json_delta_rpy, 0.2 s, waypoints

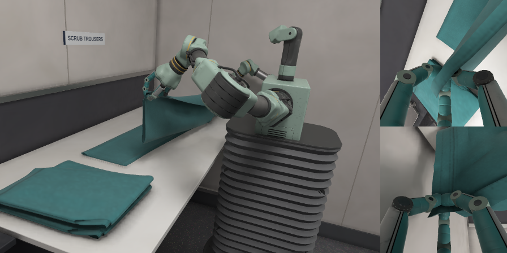R 406 -663 976, 61 -28 -75, 70 63 34, 0, tips 0 -9 143, 6 -1 140, -8 6 142. L 470 330 1086, 67 -5 -74, -44 -83 -34, 0, tips 0 9 144, 10 -4 144, -4 1 140. Base. Camera 21 1204 1299, 29 -91 -31, -94 -33 8

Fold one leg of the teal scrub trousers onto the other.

{"right": {"position": {"x": 25.2, "y": 0.0, "z": -1.7}, "rotation": {"roll": 0.0, "pitch": 0.1, "yaw": -1.0}, "grip": 0.18, "thumb": {"thumb_x": 0.0, "thumb_y": 22.0, "thumb_z": -15.5}, "index": {"index_x": -26.7, "index_y": -11.2, "index_z": -23.0}, "middle": {"middle_x": 29.2, "middle_y": -18.3, "middle_z": -27.0}}, "left": {"position": {"x": 26.2, "y": 0.0, "z": -24.1}, "rotation": {"roll": 0.1, "pitch": 0.6, "yaw": 0.0}, "grip": 0.22, "thumb": {"thumb_x": 0.0, "thumb_y": -25.2, "thumb_z": -18.1}, "index": {"index_x": -34.9, "index_y": 18.7, "index_z": -31.9}, "middle": {"middle_x": 26.9, "middle_y": 12.7, "middle_z": -24.9}}}
